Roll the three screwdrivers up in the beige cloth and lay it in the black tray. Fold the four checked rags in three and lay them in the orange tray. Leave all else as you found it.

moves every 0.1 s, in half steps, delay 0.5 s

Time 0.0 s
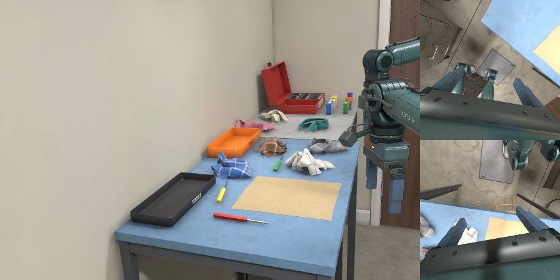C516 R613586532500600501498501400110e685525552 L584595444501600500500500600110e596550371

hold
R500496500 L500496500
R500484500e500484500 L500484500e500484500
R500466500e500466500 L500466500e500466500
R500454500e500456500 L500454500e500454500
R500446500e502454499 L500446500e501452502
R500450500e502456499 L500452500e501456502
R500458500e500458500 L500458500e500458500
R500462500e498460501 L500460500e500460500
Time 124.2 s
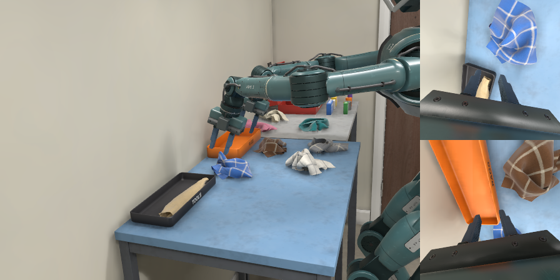C516 R526598623469594514586534461040e610548650 L500599560469594514586534462040e556540489

hold
hold
hold
hold
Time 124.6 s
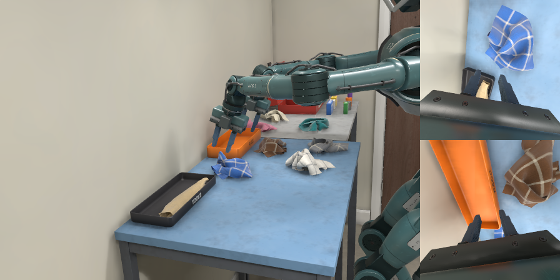C516 R528598627469594514586534462040e611548654 L502599565469594514586534462040e557540493

R513494500489498496503 L500504500495512494497
R527488501478496495504 L500506500491522489495
R537486504474496493500 L500508500490526488500
R541484503474496493500 L499508498489528486497
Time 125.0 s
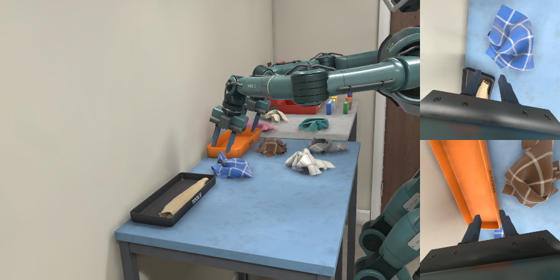C516 R527598627469594514586534461040e611548654 L502599565469594514586534462040e557540493

R542480502474496493500 L497510497489528486500
R544480503472496491503 L497512497489526486497
R547480503472496491500 L497512497487526487500
R545480505474496493500 L497512497487526487497
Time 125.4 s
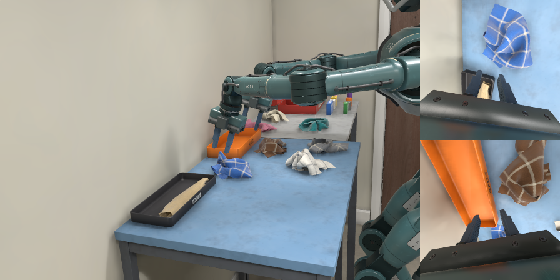C516 R531597627471596504587528460044e614548657 L502600565475596513583528452035e557540494

R544480503474494493500 L500512497489528486500
R540480501474494493503 L500514497490526488500
R534480501472496497500 L502514499492522491500
R530482499471498503500 L500518500493518495497
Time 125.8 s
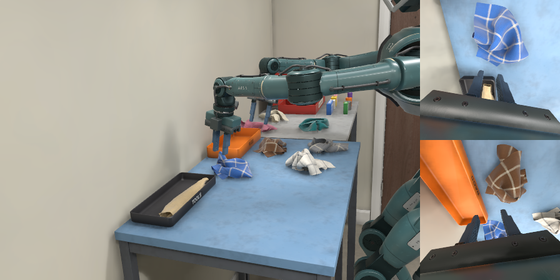C516 R540593628476596484590515458047e621550666 L501602564488599509574515434029e556541501

R527482499469500507500 L501524502496514498500
R524480498470500511500 L501528502499512498500
R522480498470500511500 L500530503500510500500
R522480498470500511500e545518520 L501530504501510502500
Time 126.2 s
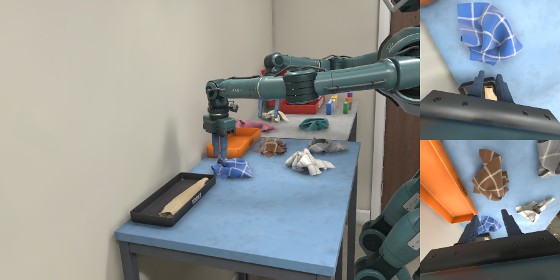C516 R549588628481592465592503460050e628553672 L501605564498600502560503420026e555542509

R517484499470500511500 L501526504501510502500
R512486498472500513500 L501520502500510500497
R506492498481500508500 L500510503500506500497
R503498500494500502500 L500504500
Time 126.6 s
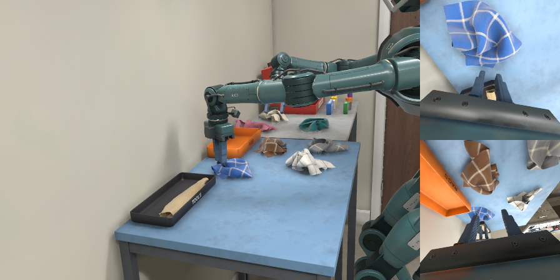C516 R555584628476580445592500460050e637558678 L501610564501600500552499414023e555544513

hold
hold
hold
hold
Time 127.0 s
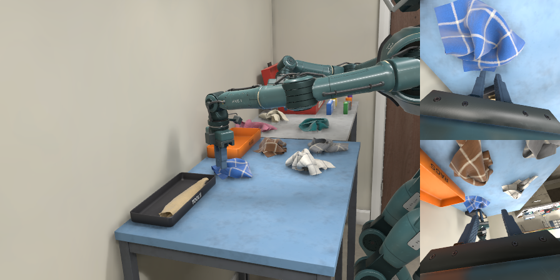C516 R558581628470565430592500460050e646563681 L502615565500600500545500411020e556547514

L492506496
L484514493
L482520491
L487522493
L495520497498498501500
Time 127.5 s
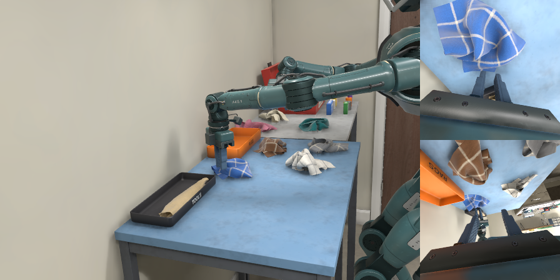C516 R559581628470564430592500460050e647563681 L502615565500600500545500411020e556547514

L503518503
L507514505500500500500
L508512504
L509508505
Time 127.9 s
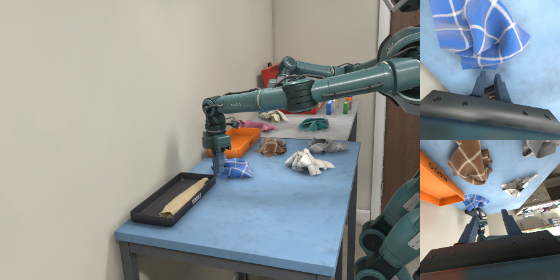C516 R558581628470564430592500460050e647563681 L499618563500600500545500411020e556549516

L509506505
hold
L503502500
hold
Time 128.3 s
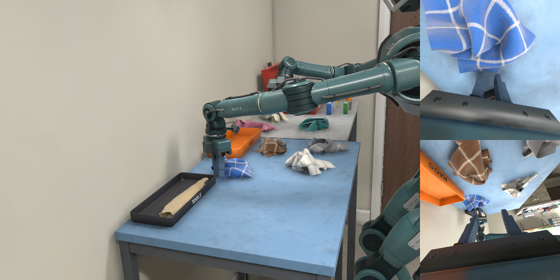C516 R559581628470564430592500460050e647563681 L499622564500600500546500411020e557551518

L500500500
hold
L500502500
L500506500
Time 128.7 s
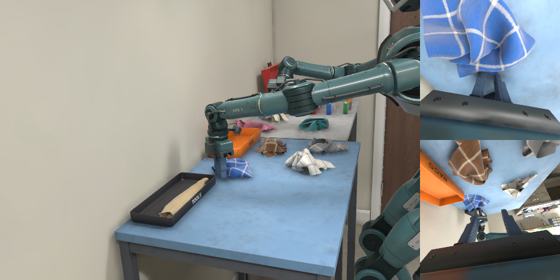C516 R559581628470564430592500460050e647563681 L501623564500600500546500411020e557551517

L500508500
L500506500
L500508500
hold
hold
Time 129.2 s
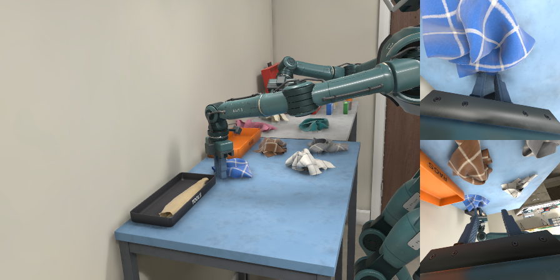C516 R559581628470564430592500460050e647563681 L501623564500600500546500411020e557551517

hold
hold
L500508500500500500496
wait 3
L500508497497500500494
hold
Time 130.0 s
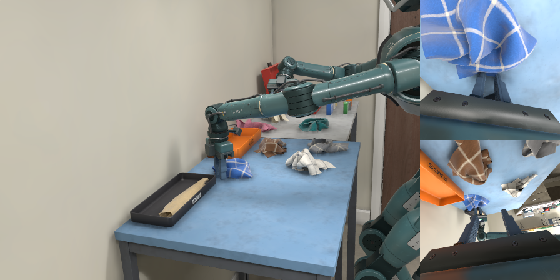C516 R559581628470564430592500460050e647563681 L501624564500600500546500411020e557552517

hold
hold
L502508496499498498497
hold
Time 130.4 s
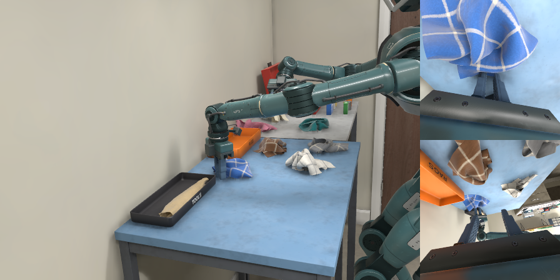C516 R559581628470564430592500460050e647563681 L501624565500600501545501411016e557552517

L502508496499500498504
hold
L502510499500500500495
hold
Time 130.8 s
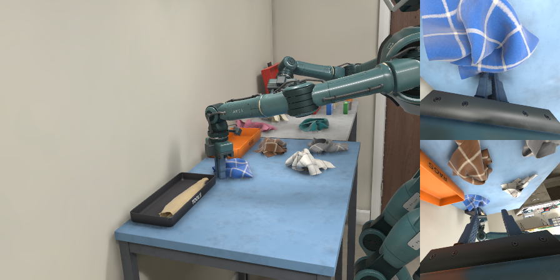C516 R559581628470564430592500460050e647563681 L501624565499600500545500411010e557552517

L500508497
hold
hold
hold
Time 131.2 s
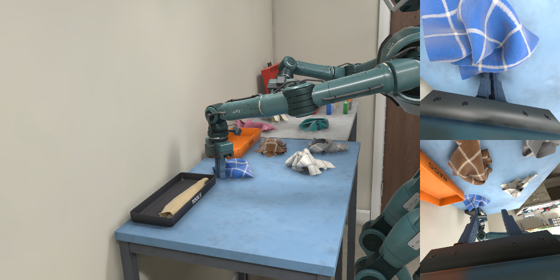C516 R559581628470564430592500460050e647563681 L501624564500600500546500411006e557552517

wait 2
L502506496497500500500
L502502496
L500498497
L500496497
L500496500
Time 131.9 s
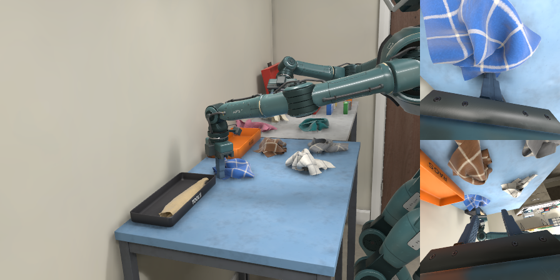C516 R559581628470564430592500460050e647563681 L501624565500600501546501411000e557552517

hold
hold
hold
L500496503499500498523
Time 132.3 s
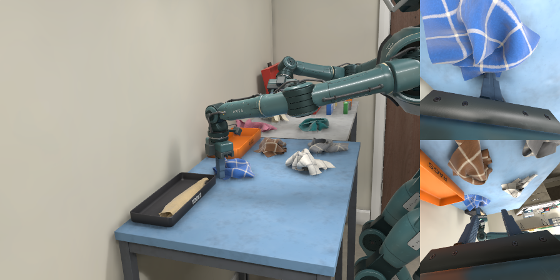C516 R558581628470564430592500460050e647563681 L501624564500600500546500411000e557552517

L500494503
L500494503500500500500
hold
hold
hold
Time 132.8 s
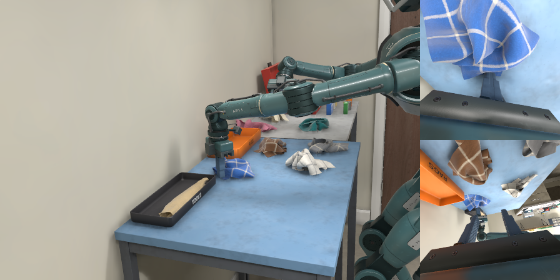C516 R559581628470564430592500460050e647563681 L501623564500600499546500411000e557552517

hold
hold
L503500500
L507500502
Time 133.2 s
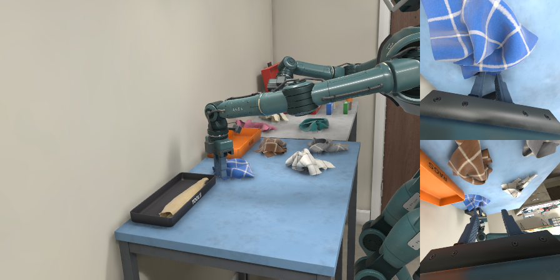C516 R559581628470564430592500460050e647563681 L501622565500600499546499411023e557551518

L508502504503502500500
L507502502
L504506502
L501508502
hold
L500504500
hold
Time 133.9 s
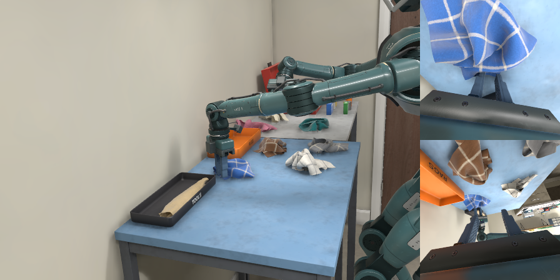C516 R559581628470564430592500460050e647563681 L502622565500600499545499411023e557551516

hold
hold
hold
L500506500
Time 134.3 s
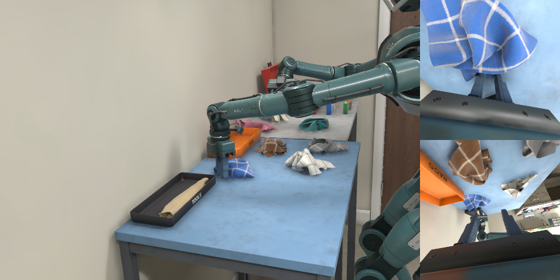C516 R559581628470564430592500460050e647563681 L502623565500600501545500411023e557552516

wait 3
L502506499
L502508499
L500508500499500498494
hold
hold
L502506499498500501500
hold
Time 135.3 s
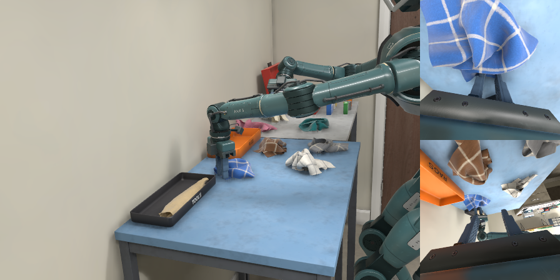C516 R559581628470564430592500460050e647563681 L502624565500600501545501411023e557552516

L500508497
L500508497499500498494
hold
hold
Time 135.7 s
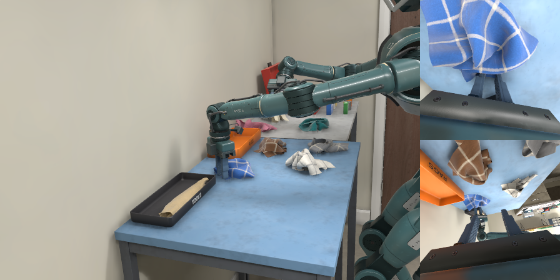C516 R559581628470564430592500460050e647563681 L502624565500600501545501411023e557552516

hold
L500508497497500500496
hold
hold
